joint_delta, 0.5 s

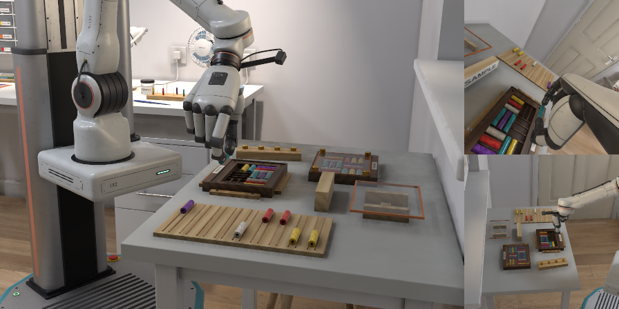R joints -13 0 121 -63 66 82, 549 -14 59, 1 -1 -100, 49 -87 2, 21, tips 24 37 155, 24 95 157, 9 64 89, -14 60 80, -31 60 72. Torso joints 313. Base. Camera 1339 -787 377, -68 68 -27, 71 71 1

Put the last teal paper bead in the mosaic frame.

R383505527501556580485t501507498i501494498m500500500r500500500l501500500 B500500500
